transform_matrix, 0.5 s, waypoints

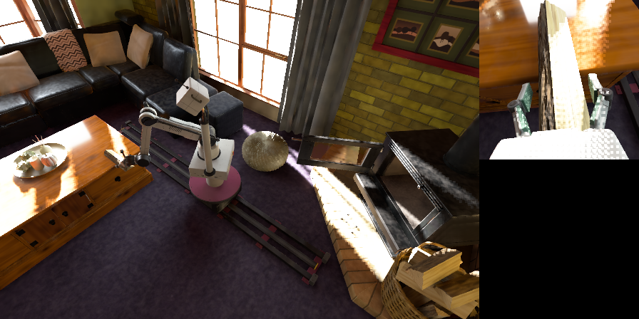R 791 82 7, 68 -39 -62, -50 -87 0, 101. Base. Camera -406 1446 1602, 9 -70 -71, -99 -14 1
matrix: 0.541 -0.500 0.677 0.791 -0.312 -0.866 -0.390 0.082 0.781 -0.001 -0.625 0.007; gripper: 0.101
base: 0.000 0.000 0.000

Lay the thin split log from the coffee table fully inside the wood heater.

matrix: 0.543 -0.500 0.675 0.791 -0.313 -0.866 -0.390 0.081 0.780 0.000 -0.626 0.000
